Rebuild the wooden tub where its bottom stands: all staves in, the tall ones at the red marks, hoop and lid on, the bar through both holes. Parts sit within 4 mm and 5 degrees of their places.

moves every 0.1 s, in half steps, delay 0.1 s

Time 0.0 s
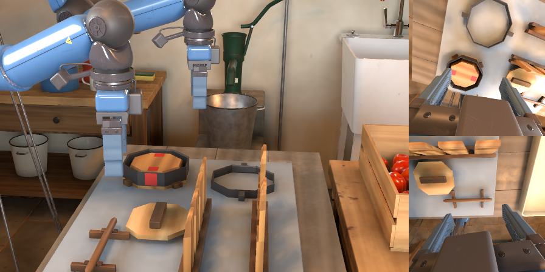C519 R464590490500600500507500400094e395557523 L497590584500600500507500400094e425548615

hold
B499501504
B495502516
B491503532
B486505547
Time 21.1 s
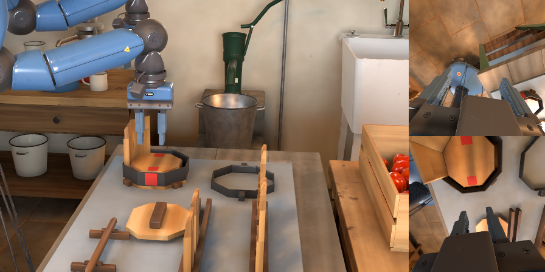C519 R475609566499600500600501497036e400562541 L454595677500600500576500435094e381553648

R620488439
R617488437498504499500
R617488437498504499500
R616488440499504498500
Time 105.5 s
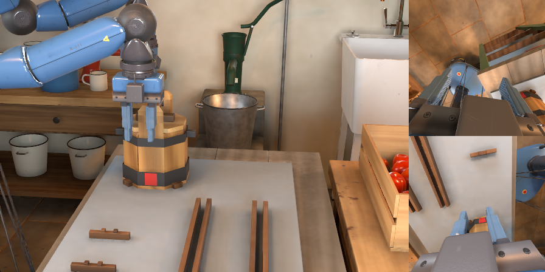C519 R468599543500600500400500509036e391562539 L454595678500600500576500435094e381553648

done
